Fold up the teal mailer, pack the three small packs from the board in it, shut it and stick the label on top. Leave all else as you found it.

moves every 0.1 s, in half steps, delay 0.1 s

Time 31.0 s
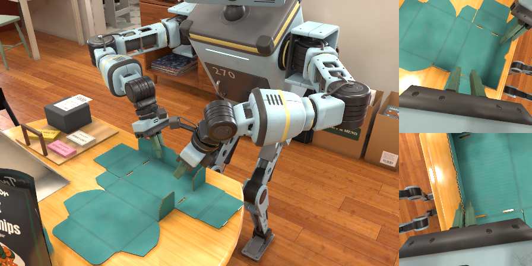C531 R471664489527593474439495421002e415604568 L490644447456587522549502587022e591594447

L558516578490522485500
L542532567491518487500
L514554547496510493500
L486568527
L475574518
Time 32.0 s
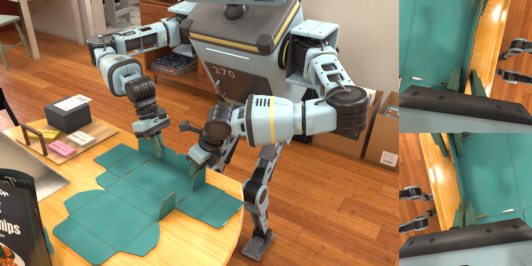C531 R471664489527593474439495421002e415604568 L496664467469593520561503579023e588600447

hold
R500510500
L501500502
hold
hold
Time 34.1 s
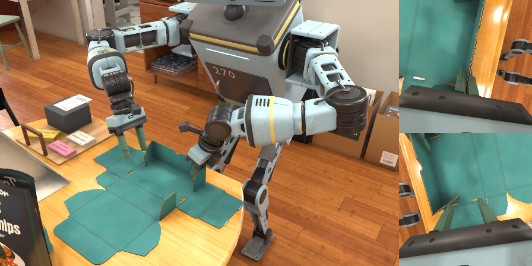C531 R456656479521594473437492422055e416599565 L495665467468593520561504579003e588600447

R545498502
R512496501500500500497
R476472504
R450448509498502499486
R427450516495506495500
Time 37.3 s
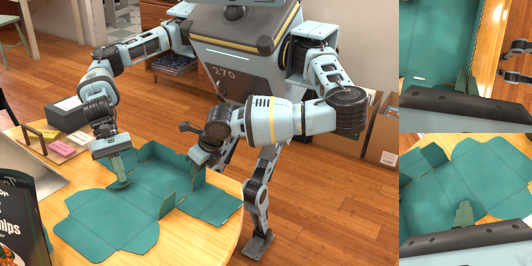C531 R447663457534576445415499447000e419613563 L495665467468593520562504579003e587601447

R499502498
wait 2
R491472510505498503510 L502514501503500497500
R484444521513494507524 L502514501505500497500
R484444523519488513500e499442489 L502514501505500495500
R487464517524484519524 L502514501505500495500
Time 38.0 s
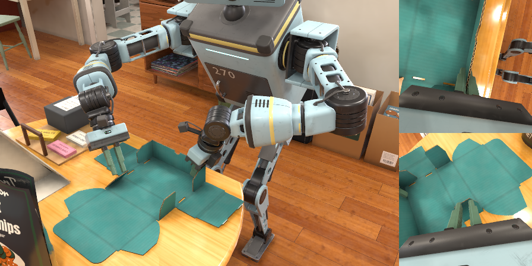C531 R444655460531582453418499443024e418605563 L495665467469593521561502579003e587601447

R488468513527482522500
R488472515529482522519
R487480511525482521500
R486492507525482521520
R485500502525480521500
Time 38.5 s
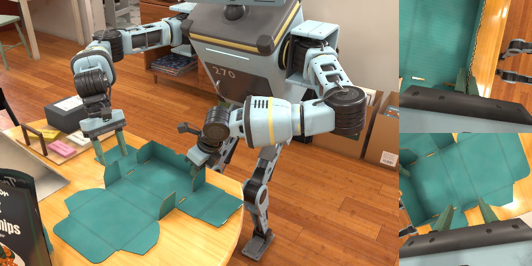C531 R440648464517597482430499428074e425594552 L495665467470593522561501579003e587601447

R485508500522478520509
R487536501517484515500
R492560500510492509500
R498570501505496505500
R501560502
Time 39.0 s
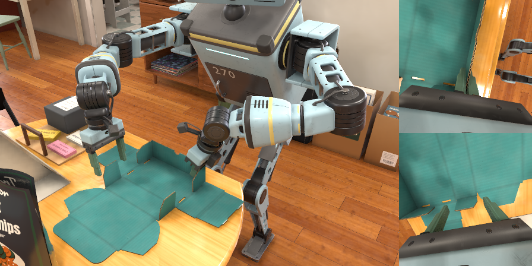C531 R437659464509599494438500422080e433597545 L495665467470593522561501579003e587601447

R503536503
R500512500
hold
hold
R504506507
R512504518502500499500
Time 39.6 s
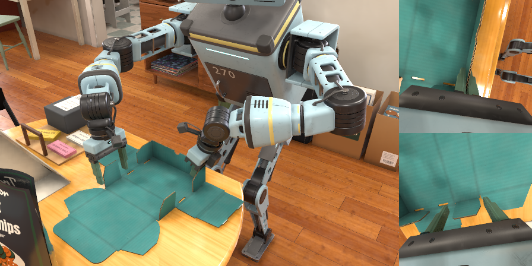C531 R438663465508599494438500421080e432600545 L495665467470593522561501579003e587601447

R518474525505500495500
R523442529511500490500 L502514501502500499500
R527440530511500489500
R528454528511500490500
R529472532508498494500
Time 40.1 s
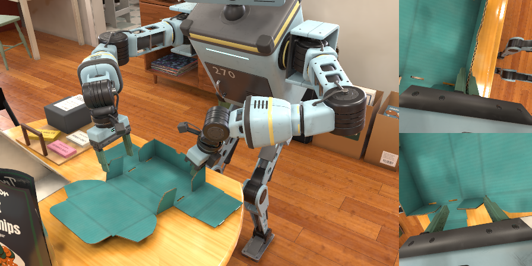C531 R443653472513599499438508422081e428594549 L496665468471593523564500577003e586601447

R531488537
R533496540505500497500
R534504542e478494527
R533516540e481496524 Le500502500
R530524537
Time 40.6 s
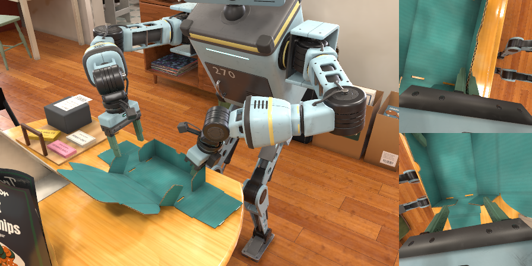C531 R450649481514599501438510422080e423591556 L496665468471593523564500577003e586601447

R520524526
R512526516503500497500
R506530508497500503500
R503534505491500510495
R499532502494500507500
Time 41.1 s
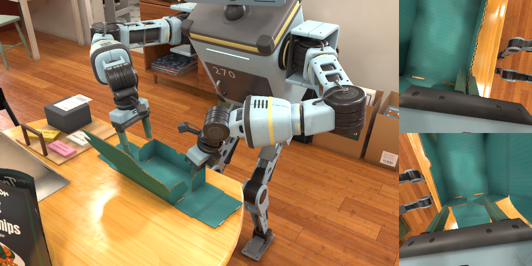C531 R454651486510599496438503421079e420591560 L496665468471593523564501577003e586600447

hold
hold
R501520504508500492494
R504520507511500489488
R506518508513500489500
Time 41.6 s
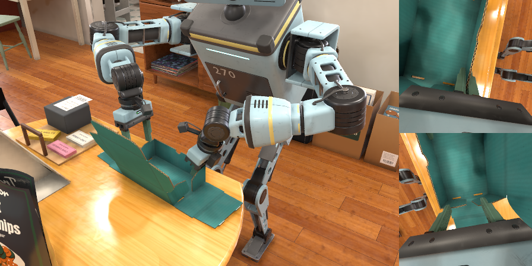C531 R455652487509599494438501421062e419591561 L496665468471593523564501577003e586600447

R506518508513500489494
R505520505513500489500
R503518505511500490500
R503514503505500495500
R503514503
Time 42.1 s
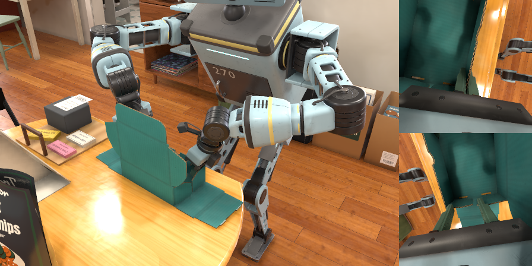C531 R456654489517599503439513422055e420593559 L495665467470593523563501578003e586600447

R501514502500500500500
hold
hold
hold
L501514498502496499521
hold
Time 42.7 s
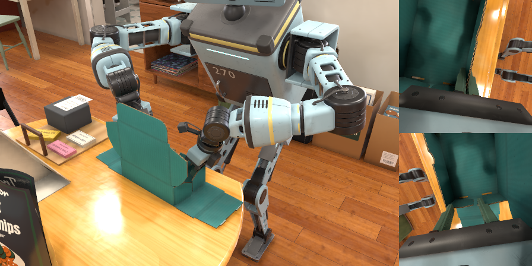C531 R456654489516599502439512422056e420593560 L495665467470593523563501578003e586600447

L501512498502498499500
hold
R500516500 L499500496
L507464489500500500500
L515424481500502500500
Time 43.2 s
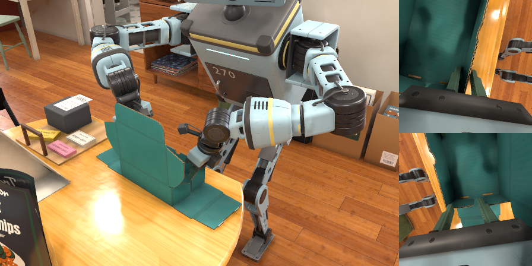C531 R457654489517599503439513422056e420593560 L496663467471593523562500578024e587600447

L520406478e525456500
L520416480500498500504e522460502
L511446482500484500500e522472502
L502478486501472498500e514482502
L497494487501466498500
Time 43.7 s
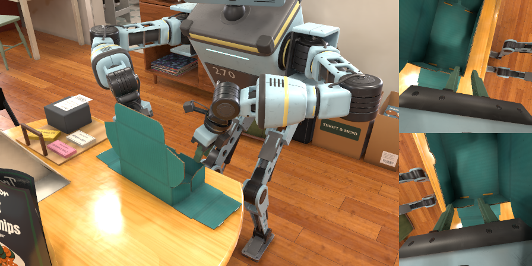C531 R457654489517599503439513422056e420594559 L500645462469593521556500583028e594591447

L497498487500464500503
L499500487500462500500
L498500485498464499500
L497500487498464499500
L497502487500464500500
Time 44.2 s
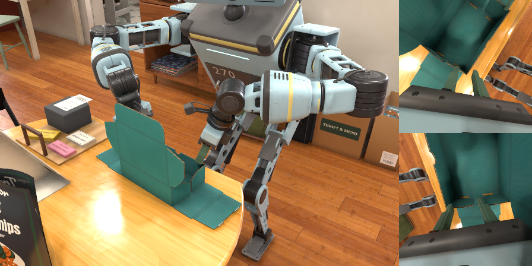C531 R457654489517599503439513422056e420593559 L500644459464593509525500597031e596589448

L497502487500464500500
L497502487500464500504
L497502489498464499500e494486500
L497504489498464499505
L494504490499464502500
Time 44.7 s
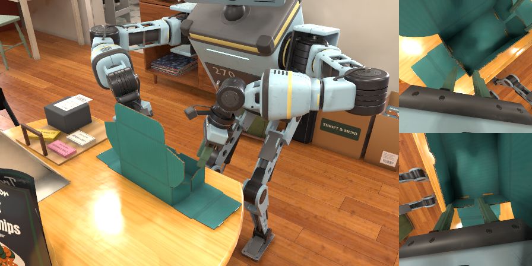C531 R457654489517599503439513422056e420594559 L499645456462593496491500600036e595587448

L495506488499464502500
L494506490498464501500
L494506490498464501503
L494508490499464502500
L494508490499464502500
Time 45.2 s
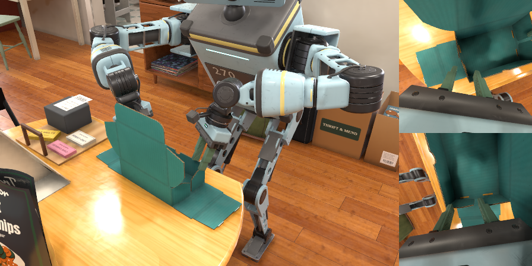C531 R457654489517599503439513422056e420594559 L498646453464592483458500591039e592587447

L494508490498464499500e475492500
L494510490498466501503
L494512490498464501500
L492518490499466502500
L487534486499474502500
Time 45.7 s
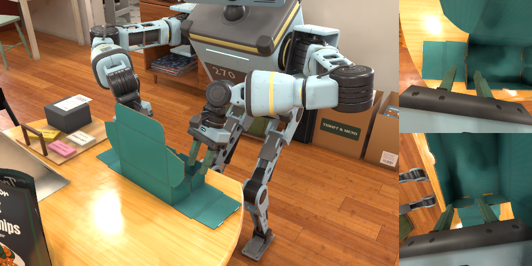C531 R457654489517599503439513422056e420594559 L497648451470591471431500572042e585587447

L482552481500484500500
L479562478
L481562478e479530501
L489540489e487514501
L495514495
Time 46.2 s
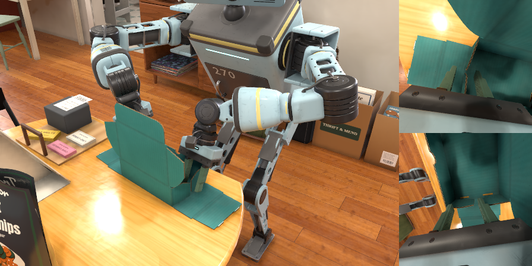C531 R457654489517599503439513422056e420593559 L492662446473591468424500565042e579594447

hold
L500500500500500500460
L500500500500500500460
L498500499500500500462
hold
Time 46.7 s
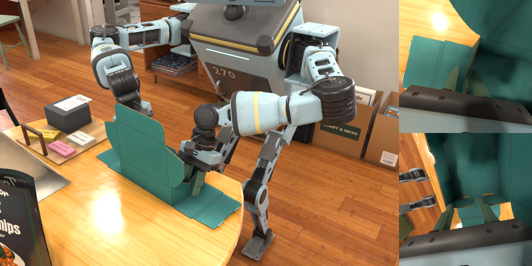C531 R457654489517599503439513422056e420593559 L492663446473591468424500565016e579594447

hold
hold
hold
hold
R503516497 L500504500
R506512491 L498506501
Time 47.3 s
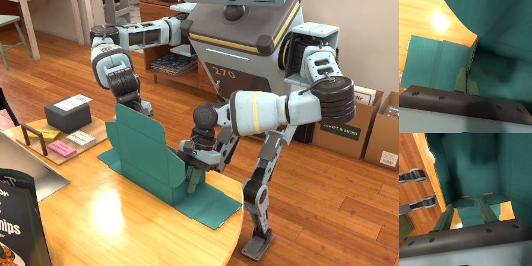C531 R457654489517598503439513422056e420594559 L492663446473591468424500565002e579594447

R508502492
R503486497499502502506
R485460509496506499500
R463444521490512497490
R454460525485520496500
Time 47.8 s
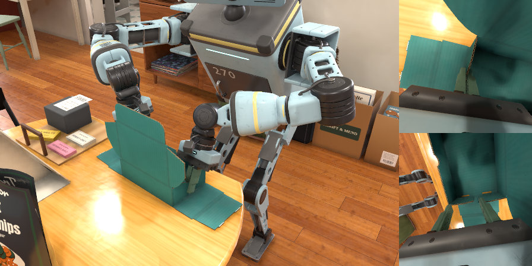C531 R455647490518598499435511424061e418590563 L491663446473591468424500565002e579594447

R453484523483524495481
R453496521481526495500
R453496521479528494491
R451496522479528494500e473502578
R451500522481528493489
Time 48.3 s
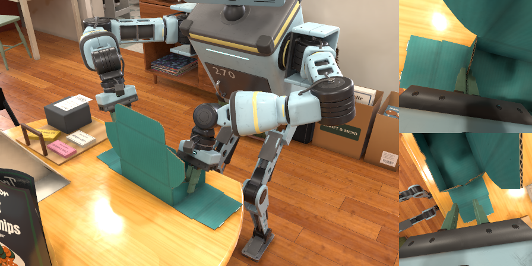C531 R442644496519595476419502441033e408591583 L491663446473591468424500565002e579594447

R448508525479526492500
R444518531477524492489
R441528536476522489500
R440534538476522489489
R438536539473522491500
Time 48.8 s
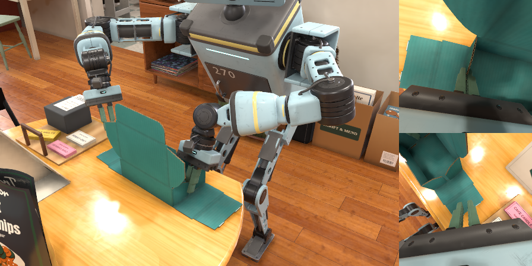C531 R427650505519586453408499461000e405598607 L491663446473591468424500565002e579594447

R442534538475520491500
R462522525485512494500
hold
hold
hold
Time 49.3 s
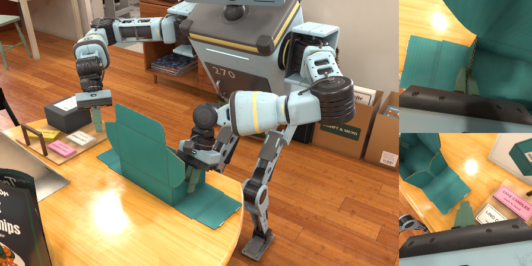C531 R419654510518579441405500470000e406602619 L491663446473591468424500565002e578594447

hold
R506508493496500499500 L501504498508498508500
R514514487492500498500 L501500496514498518500
R513516483490500497500 L503500497519500522500
R508514479492500498500 L502500499517500521500
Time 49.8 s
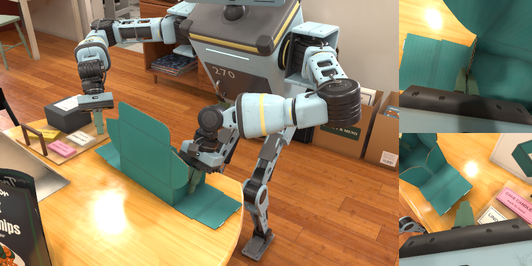C531 R421656508519576437405500470000e406604619 L492663446464590476424487564002e585596447

R507510473 L502500499511500513500
R513508466499500498500e496500468
R515504467
R516494469
R516466477500508500500
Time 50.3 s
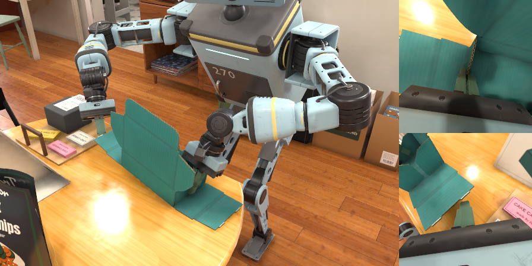C531 R425658500520574436405500470000e405604611 L492663446459589480425480563002e589598447

R517440484500516500500
R525434482502524501500 L498500501499500498500
R531442475504532501500 L498502501495500495500
R535458470504536499500 L498502501494500492500
R537472469504538499513 L498500501492500492500
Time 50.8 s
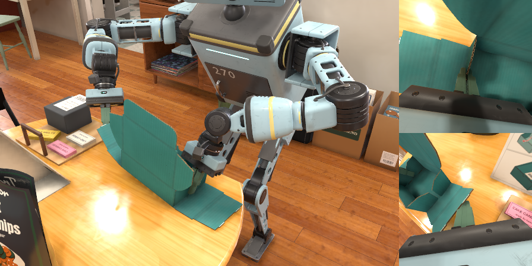C531 R431643494503576435400500495000e405599603 L492663446462590477425484564002e587597447

R535484468506536500500e506484429 L498502501490500489500
R532492465506536500522e510486424 L497504503491500487500
R530502466507536498500e514494423 L498508501491498487500
R532506467505538497516e519498422 L498514501490498489500
R533504468504538499500e524496419 L499514502494500492500
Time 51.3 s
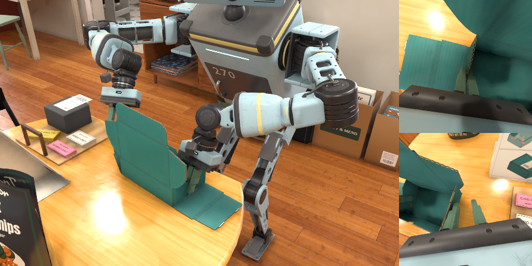C531 R439641485482578441404500530042e408596583 L491663446471590468424498565002e579595447

R535500470504536499513
R528502479505536497500
R523510490505534497508
R524524488505532497500
R526536480503528497500
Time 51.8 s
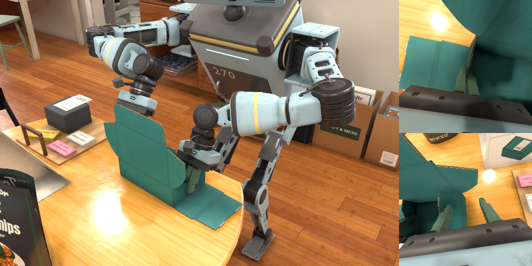C531 R447643480465581453419500559062e416596565 L491663446472591468424500565002e579595447

R525550478503516497500
R517562482502506499489
R506566491e509530490
R498564499500500500470e501528502
R495554503e498524506
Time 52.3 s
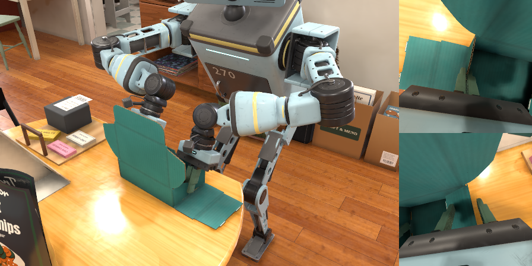C531 R451657477462581456424500565037e421604559 L491663446473591468424500565002e578595447

R492544506
R493526504
hold
R498504501
R498504499500500500490
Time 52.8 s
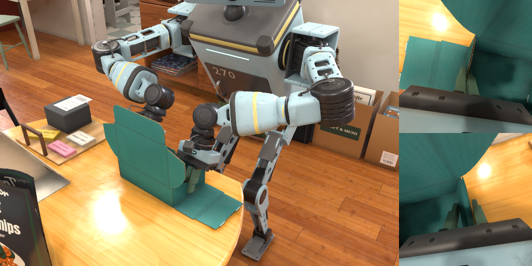C531 R450663477462582456424500565030e420607560 L491663446473591468424500565002e579595447

R498502501
R495502503502500501500
hold
hold
R496502501504500501490
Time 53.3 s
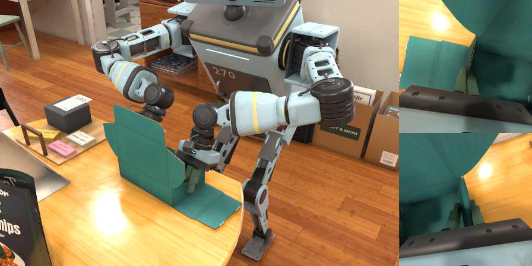C531 R450663478463581455424501565023e420607560 L491663446473591468424500565002e578595447

R496502501504502501490
R496504499503502503490
R496504499503500503491
R498506499502500501493
R501506498502500501495
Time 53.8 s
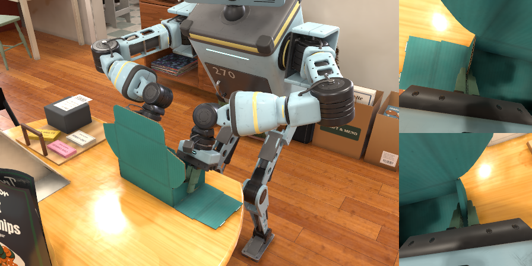C531 R449662478463582455424501565009e419607561 L491663446472591468424500565002e579595447

R501504496502502501495
hold
hold
L502514501500500500528
hold
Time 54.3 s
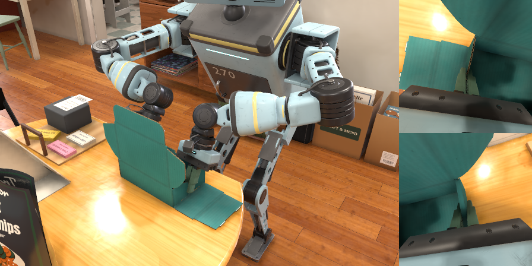C531 R449662478462582456424500565009e420607561 L491664447473591468424500565009e579595447

L499508498500500500500
hold
hold
L500500500
R500508500 L507480506e506484500
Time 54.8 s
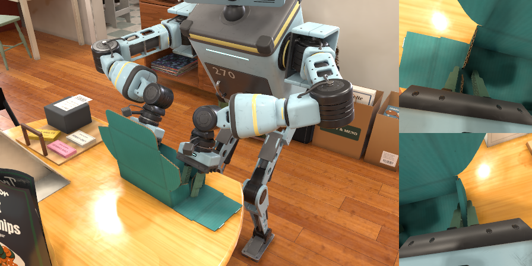C531 R449662478462582456424500565008e420607560 L491665446473591468424500565030e578596447

R500510500 L516444519e519462499
R500512500 L523418523499502502500e527452501
L528414518498508501500
L532432502497516503495
L536464481497526505500
